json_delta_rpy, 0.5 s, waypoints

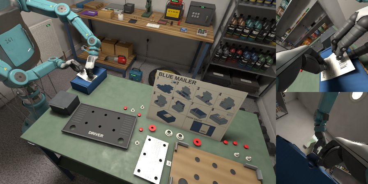R 481 -2 918, 81 -30 -50, 47 -17 87, 10, tips 15 36 124, 21 60 125, 4 61 125. L 553 -30 906, 0 -9 -100, 0 100 -9, 0, tips 15 -43 124, 21 -53 125, 5 -49 125. Base. Camera 876 -779 1540, 0 71 -70, 100 6 6

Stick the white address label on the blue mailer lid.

{"right": {"position": {"x": -25.9, "y": 2.4, "z": 2.6}, "rotation": {"roll": 2.0, "pitch": 5.7, "yaw": 1.3}, "grip": 0.21, "thumb": {"thumb_x": 0.0, "thumb_y": -8.9, "thumb_z": 0.0}, "index": {"index_x": 0.0, "index_y": 1.9, "index_z": 0.0}, "middle": {"middle_x": 0.0, "middle_y": 0.9, "middle_z": 1.0}}, "left": {"position": {"x": -1.0, "y": 0.8, "z": -13.4}, "rotation": {"roll": 0.2, "pitch": 0.0, "yaw": -0.2}, "thumb": {"thumb_x": 3.4, "thumb_y": -26.4, "thumb_z": -12.2}, "index": {"index_x": -1.9, "index_y": 18.0, "index_z": -8.0}, "middle": {"middle_x": 0.0, "middle_y": 8.2, "middle_z": -4.4}}, "base": {"forward": 0.0, "left": -0.2, "turn_left": 0.0}}
